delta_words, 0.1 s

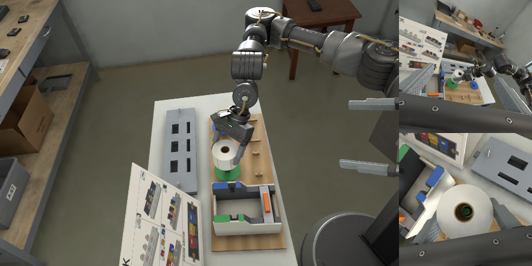R -15 758 556, -35 87 -36, -71 0 70, 82. L 227 450 354, -86 29 43, 34 -31 89, 110. Camera 1738, -10 75 65, 99 13 0

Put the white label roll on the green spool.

R right 1 down 22 tipaway 0 close 3 L right 0 tipaway 0
